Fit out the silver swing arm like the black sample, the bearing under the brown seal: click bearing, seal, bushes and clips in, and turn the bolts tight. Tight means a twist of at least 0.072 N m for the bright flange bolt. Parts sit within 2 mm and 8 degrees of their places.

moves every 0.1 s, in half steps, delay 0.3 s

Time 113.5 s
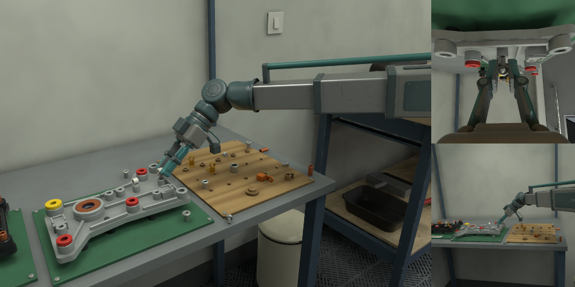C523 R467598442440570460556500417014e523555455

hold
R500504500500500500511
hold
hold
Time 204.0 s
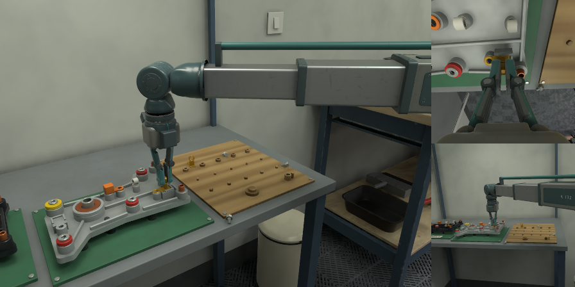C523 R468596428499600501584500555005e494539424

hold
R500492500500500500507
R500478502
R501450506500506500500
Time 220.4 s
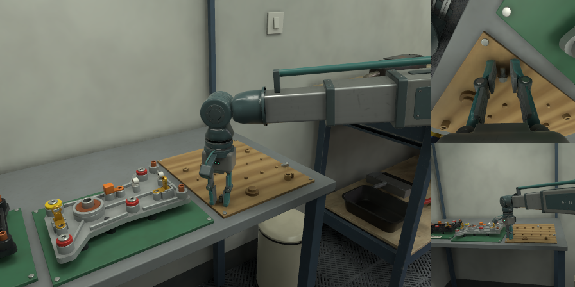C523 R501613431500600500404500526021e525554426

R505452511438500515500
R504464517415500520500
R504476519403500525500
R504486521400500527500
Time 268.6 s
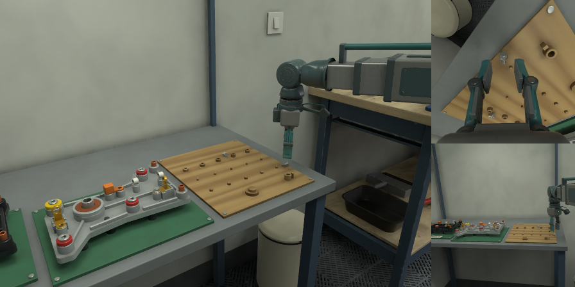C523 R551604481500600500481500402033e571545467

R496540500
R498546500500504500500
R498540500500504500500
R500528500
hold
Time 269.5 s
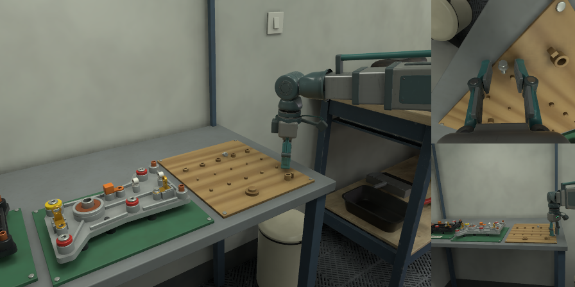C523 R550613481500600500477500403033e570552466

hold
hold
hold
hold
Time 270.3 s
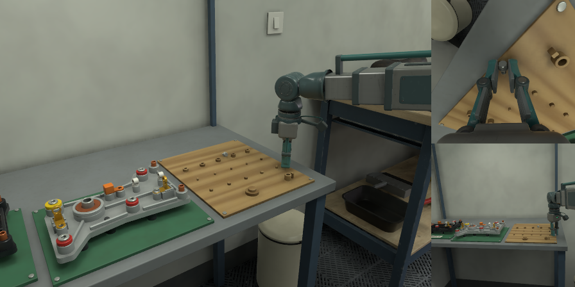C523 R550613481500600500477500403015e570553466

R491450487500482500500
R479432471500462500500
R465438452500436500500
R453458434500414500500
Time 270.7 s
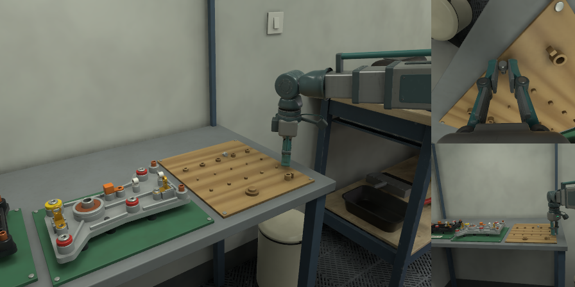C523 R550610481500600500478500403015e570551466

R446484425500400500500
R443502421500396500500
R444520423498396500500
R448536430498404500500
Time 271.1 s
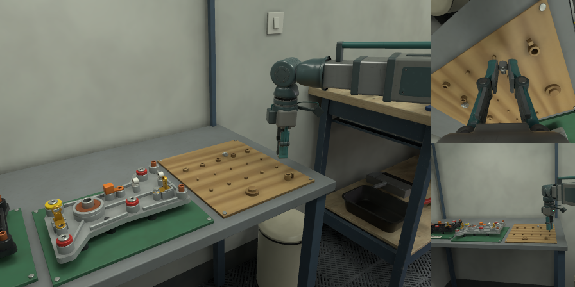C523 R545601473500600501514501401015e567544461

R464552450498432500500
R481560474500462500500
R493550489
R498534498
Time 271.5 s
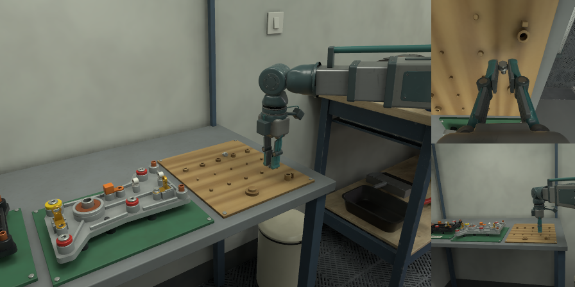C523 R536605461500600500565500424015e559545451

R500516500
hold
hold
hold
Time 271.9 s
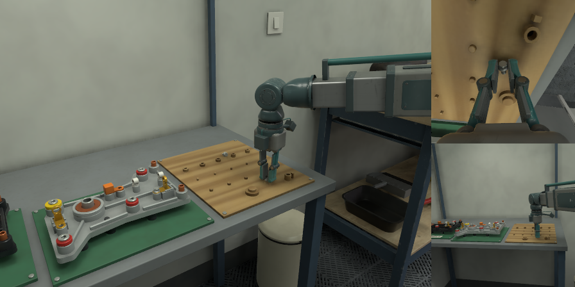C523 R534612459500600501573500431015e556552448

hold
R500502500500500500515
hold
hold
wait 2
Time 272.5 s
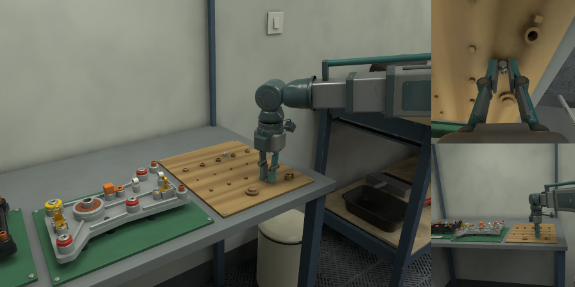C523 R534613459500600501573500431015e556553448

hold
R500492500
R500478500
R500470500496516502500
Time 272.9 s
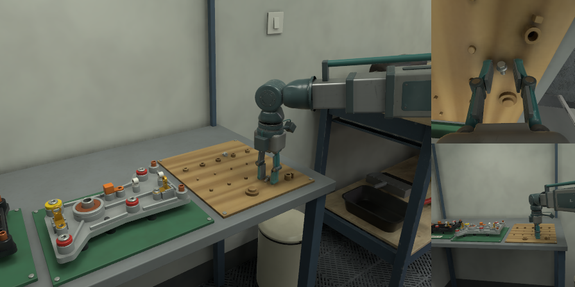C523 R534613459500600501573500431030e556553448

R500470500489546507500
R502476500481574512500
R502482502474594513500
R502488500471604511503
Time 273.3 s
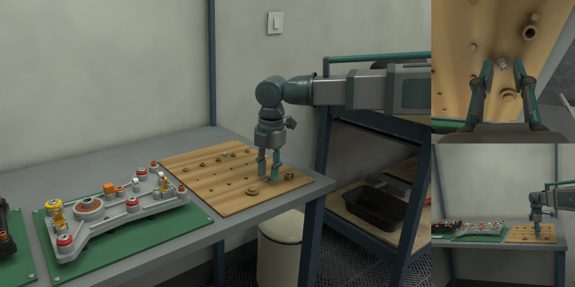C523 R534609459499600499567500426030e557550449

R500492502467608508500
R500496500463608504500
R500496502460608501500
R500496500454606499500
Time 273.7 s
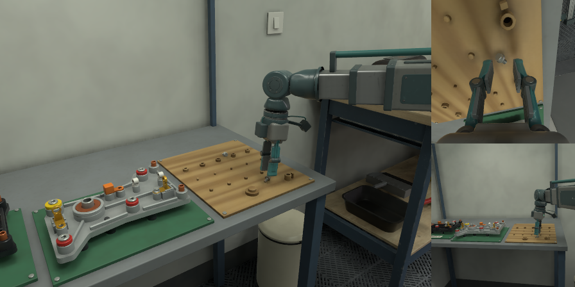C523 R534607459490599488526491404030e561548453

R500494500452604495500
R500494500449602490500
R500494502445600488500
R502494502444600483500
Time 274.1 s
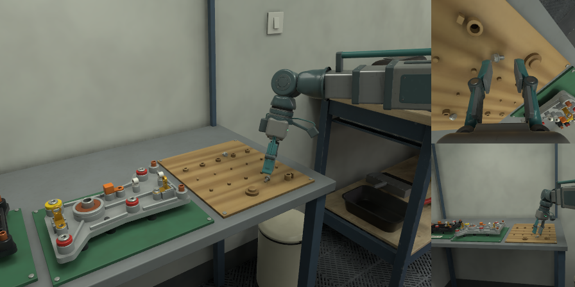C523 R534606459477594476467469411033e567550459

R502494502440598481500
R502494500436594477500
R500494500434590474500
R500494502431588472500
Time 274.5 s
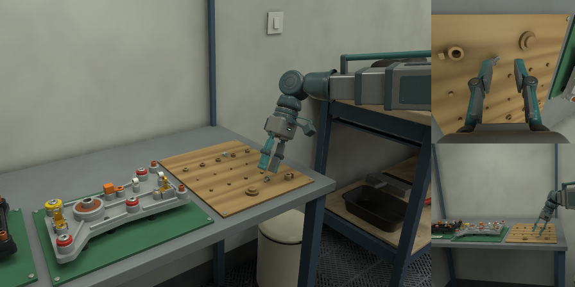C523 R534605459466587464425452455033e573552464

R500494502429584470500
R502496502427580467500
R502494500429574466500
R502496500437562469500
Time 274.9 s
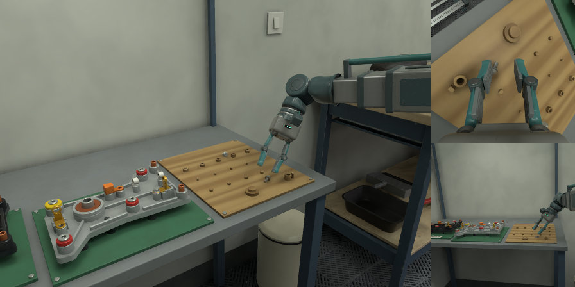C523 R534604459456577453410459517033e577556470

R502496500452544476500
R500498500468528484500
hold
R500500500
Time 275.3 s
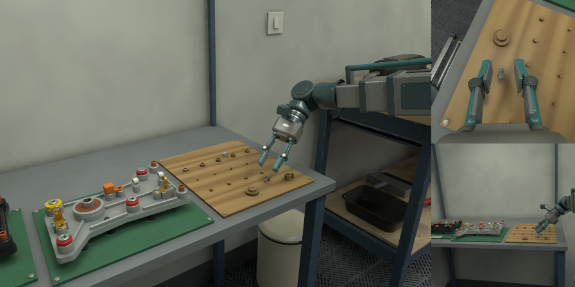C523 R535603460447564444423493564033e582562474

hold
hold
R500512502500498502500
R500526504500494502500
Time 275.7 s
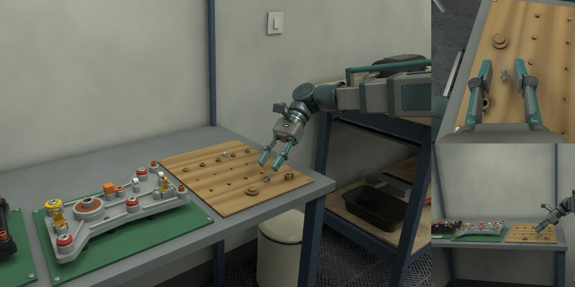C523 R535603460446562443427500569033e583563475

R500542504
R500550504500494500500
R500542502
R500528502
R500514502
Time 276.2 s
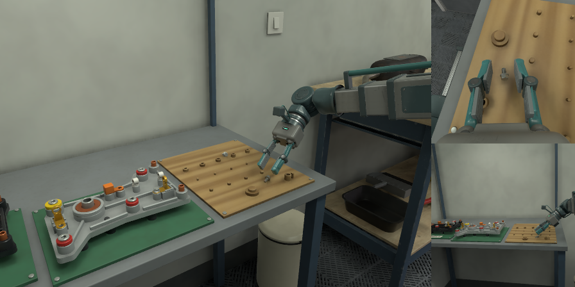C523 R535607460447561442426500567033e582566476

R500506500
hold
R500500500500500500467
R500500500
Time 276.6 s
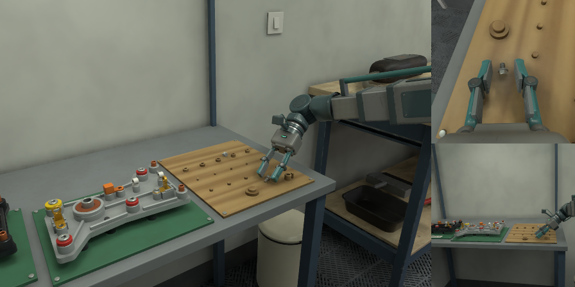C523 R535612461448561441425500566033e581570477

hold
hold
hold
hold
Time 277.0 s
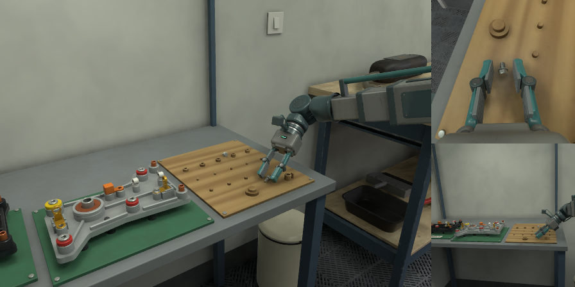C523 R535612461448561441425500566024e581570477

hold
hold
R500486500
R496470498502498500500
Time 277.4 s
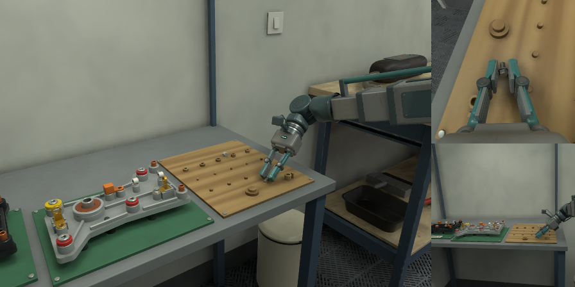C523 R535612461448561441425500566015e581570477

R487438494509492505500
R467414488521484512500
R436406477539468527500
R405416465556450537500
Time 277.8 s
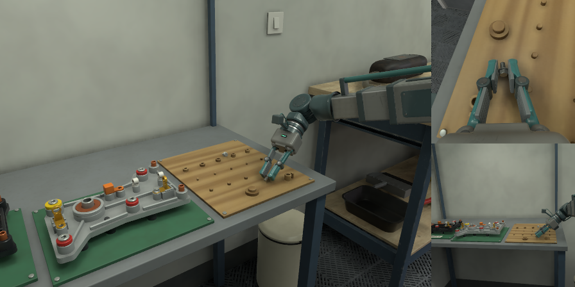C523 R535611460448562441425500566015e581569477

R380440456567436544500
R369462453573428547500
R367480452575424545500
R367488450576420543500
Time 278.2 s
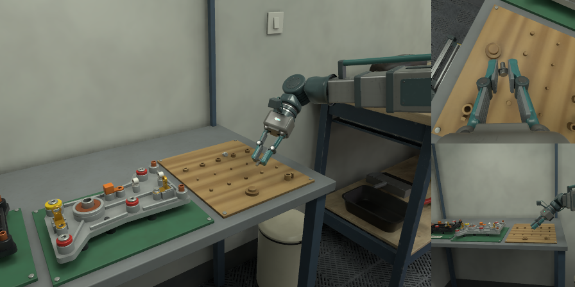C523 R526597458450567445417480552015e574555473

R367492450574418541500
R365492450572414536500
R365492452571412532500
R365492450571410530500
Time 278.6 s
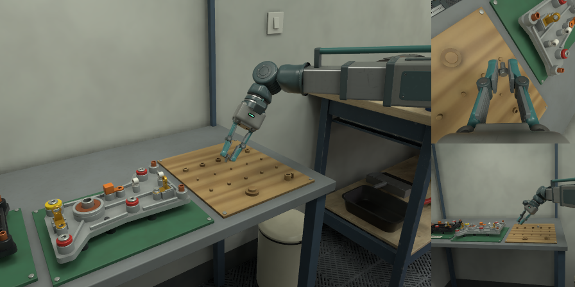C523 R505592450453576455415447499015e553547463

R365492450569408526500
R367492450570406524500
R367494452568406520500
R367498452565404515500
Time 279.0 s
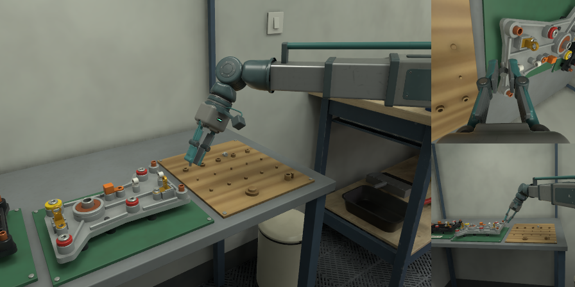C523 R480591441458585468447448433015e524541449

R373510453561408511500
R384522458553414508500
R417532468540438507500
R450536482524460503500
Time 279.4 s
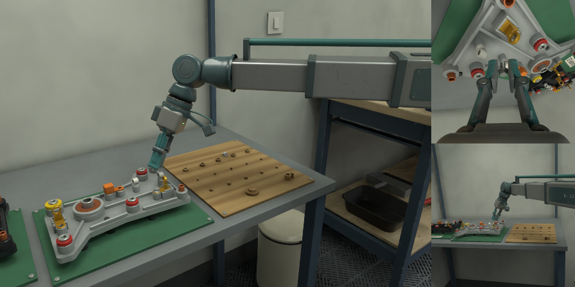C523 R460590435463590479490473404015e506538440

R479526492
R492514497
hold
hold
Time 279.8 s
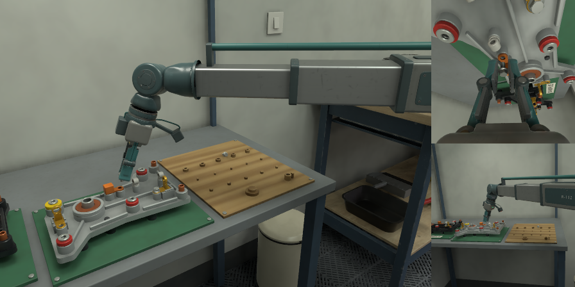C523 R445594429466593488529498404015e489541431

hold
R500504500500500502500
R498508500500500504500
R498512500
R500514500
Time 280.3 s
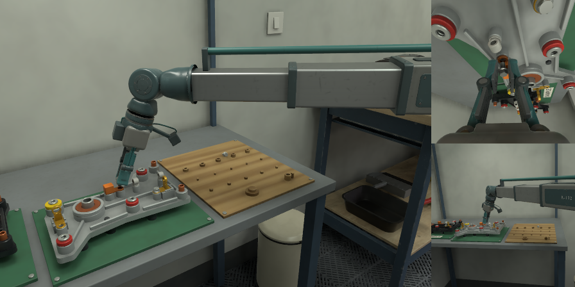C523 R444596429467594489532500405015e487542430

R500510500
R500506500
R500506502
R500510502
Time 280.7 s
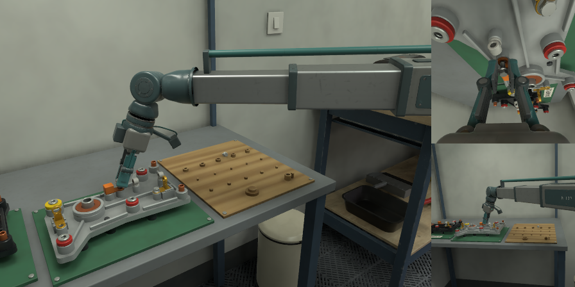C523 R444598429465593488532500405015e488544431

hold
hold
hold
hold
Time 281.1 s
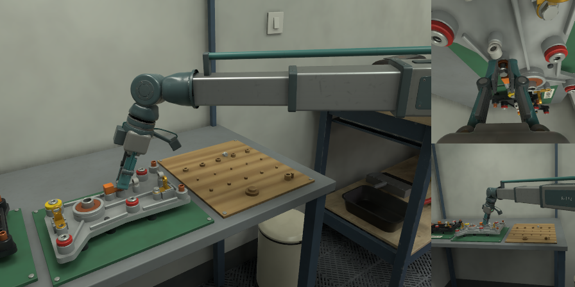C523 R444599429465593488532500405015e488546431

R500500500500500500511
hold
hold
hold
hold
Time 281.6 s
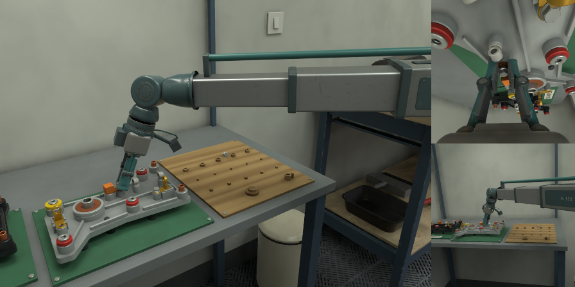C523 R444600429465593488532500405018e488546431

hold
R500492500
R500478500
R500466500506484501500
R500464500518456498500
R498474498529426495500
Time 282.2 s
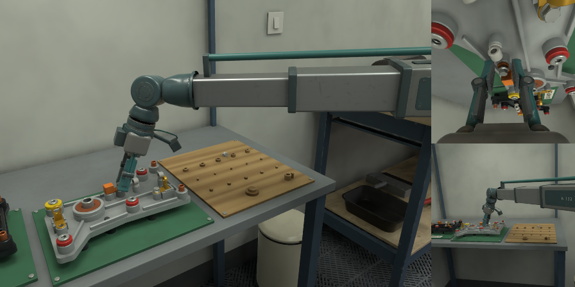C523 R444600429465593488532500405026e488546431

R496486498537404492500
R496494500537392490500
R498500500537388490500
R498502500533384490474
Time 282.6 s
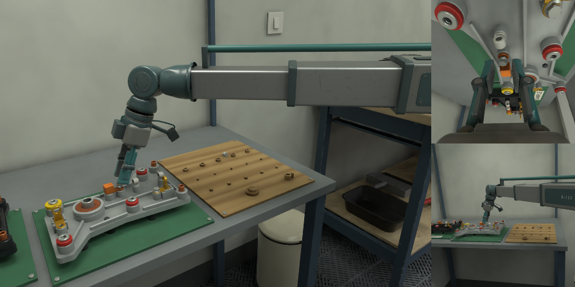C523 R444594429468594489550507413026e486540430

R498504500532384488500
R498504502528382485500
R498504502524382485500
R498502502520382484500
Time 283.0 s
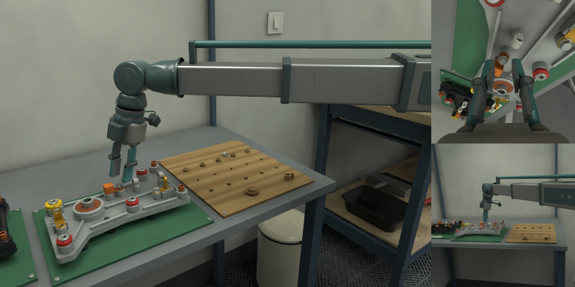C523 R443594429480598493593517469026e478538428

R498502500516386484500
R498502500512400485500
R498502498508424487500
R500502500505450491500
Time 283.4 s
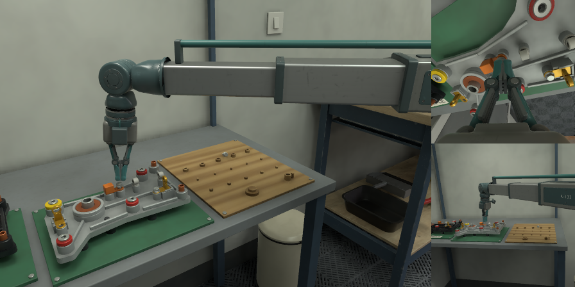C523 R443594429491600497596510527000e473538427

R500500500
R500500500500490498500
hold
hold
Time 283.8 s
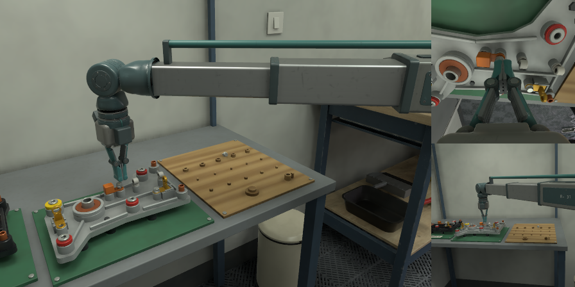C523 R442595429499600500573501569000e468538425

hold
R500508500
R502514500
R502518500
R500514500500508500500
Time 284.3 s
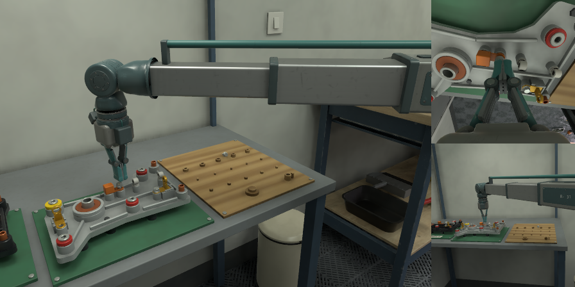C523 R442595429500600500569500572000e467538425

R500510500500546500500
R500506500500590500500
R500506500500626500500
R498506502500642500500
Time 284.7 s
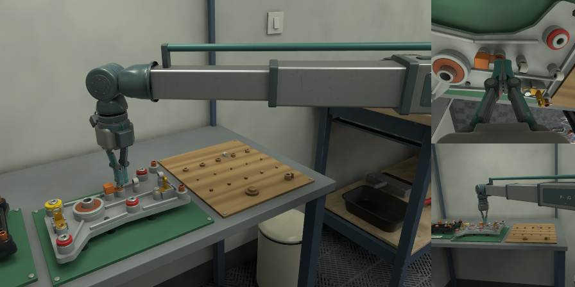C523 R443597429500600500570500571000e467540425

R498506504500648500500
R498506504500650500500
R500506504500650500500
R500506504500650500500
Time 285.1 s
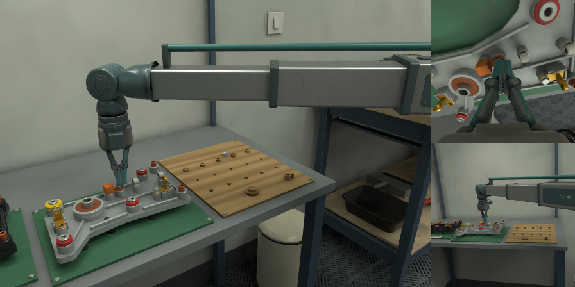C523 R443597428500600500598500522000e468540425

R500506504500650500500
R500506504500650498500
R500506504500650498500
R500508504500650498500
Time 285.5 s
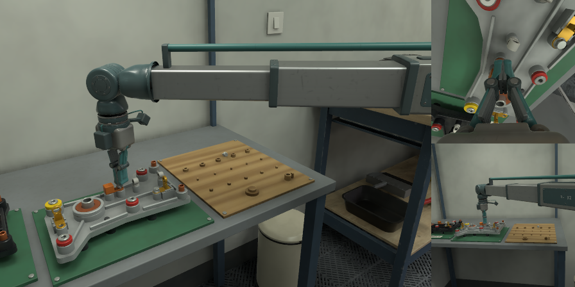C523 R443597428499600500582500443000e468540425

R500508504500650500500
R498508504500650500500
R498508504500650500500
R498508504500650500500
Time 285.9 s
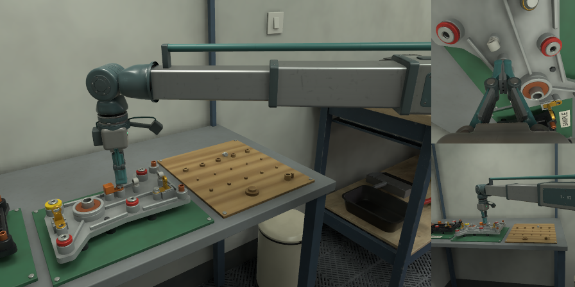C523 R443597428500600500512500401000e467540425

R498508504502650500500
R498508504500650498500
R497508506500650498500
R499508506500650498500
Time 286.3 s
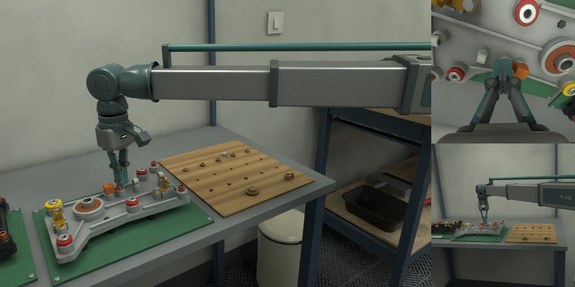C523 R443597428500600499435499424000e468540425

R499508506500650498500
R500508504502648500500
R500508504502650500500
R500508504502650500500
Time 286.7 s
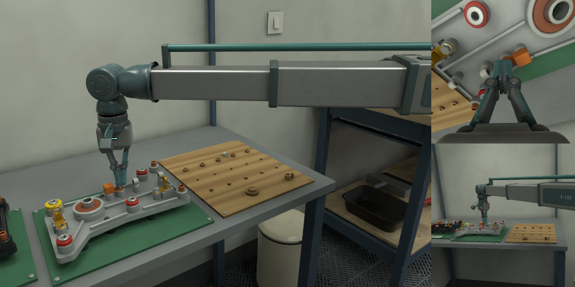C523 R443597428500600499400500497000e467540425

R499508506500650500500
R499508506500642500500
R499508506500604498500
hold
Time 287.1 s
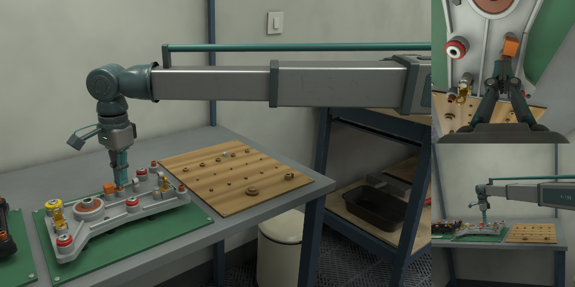C523 R443597428499600500430500572000e468540425

hold
R500508504500508500500
hold
hold
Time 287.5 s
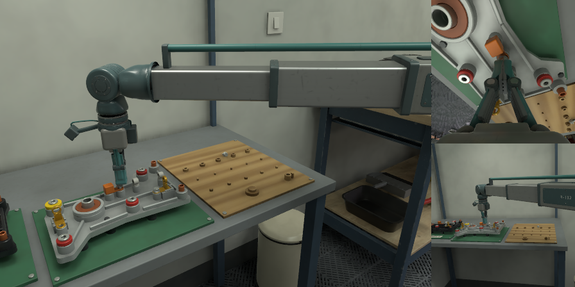C523 R443597428500600500486500599000e467540425

hold
R498502504
R498498504502492498500
R500496504502450500500
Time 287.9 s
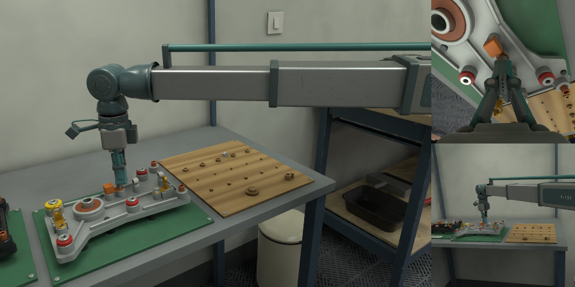C523 R443597428499600499490501599000e468540425

R500496502502402500500
R500496500500366500500
R500498500500350500500
R500500500500344500500
R500500500500342500500
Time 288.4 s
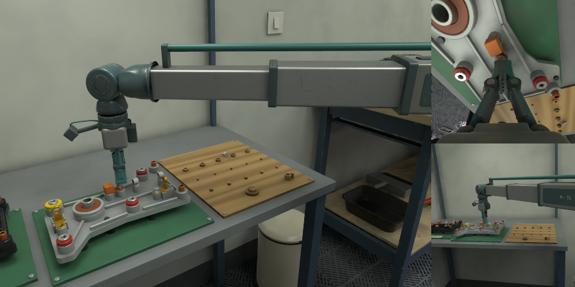C523 R443596429500600500459500591000e468539425

R500500500500340500500
R500502500500340500500
R500502500500342500500
R500500500500342500500
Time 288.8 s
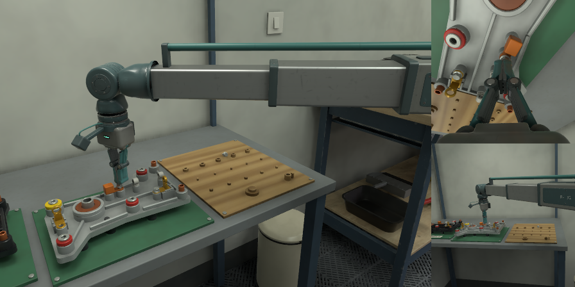C523 R443596429500600500408500538000e468539425

R500500500500342500500
R500500500500342500500
R500500500500342500500
R500500500500340500500
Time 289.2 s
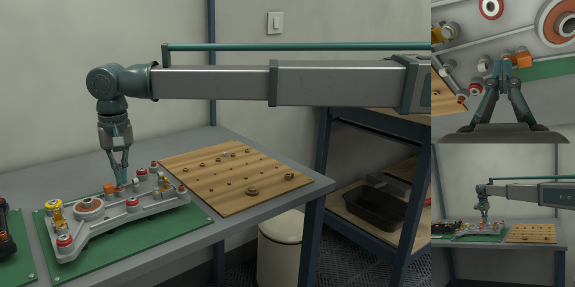C523 R443596429500600500418500443000e467539425

R500500500502340500500
R500500500502340500500
R500500500500342500500
R500500500500342500500
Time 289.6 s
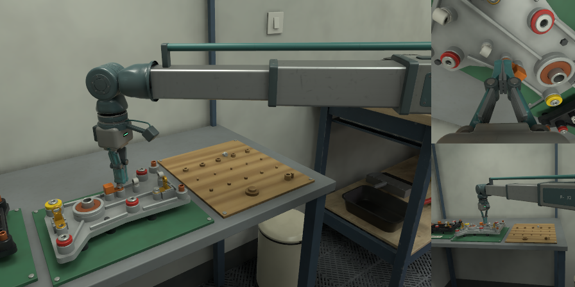C523 R443596429500600500482500402000e467539426

R500500500500342500500
R500500500500342500500
R500500500500342500500
R500500500500340500500
